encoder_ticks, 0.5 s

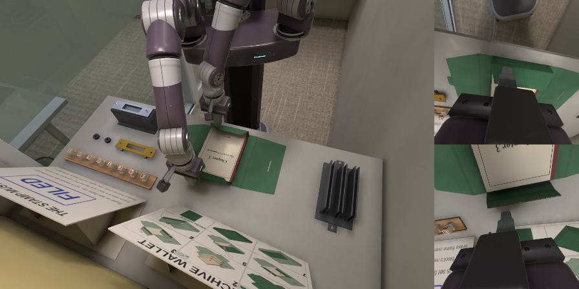R joints -3 58 8 67 -1 47 -158, 577 -165 68, 0 -1 -100, 32 95 -1, 0. L joints -45 21 52 75 -1 30 -153, 339 -90 56, 1 0 -100, 33 95 0, 0. Torso joints 773. Base. Camera 873 -5 722, -54 -11 -83, -3 99 -11
2014,2711,2134,2815,2040,2577,253,0,1531,2291,2645,2902,2037,2392,310,0,773,0,0,2048

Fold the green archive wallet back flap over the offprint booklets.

2014,2714,2134,2812,2037,2574,254,0,1553,2391,2608,2824,2067,2444,265,0,772,0,0,2048
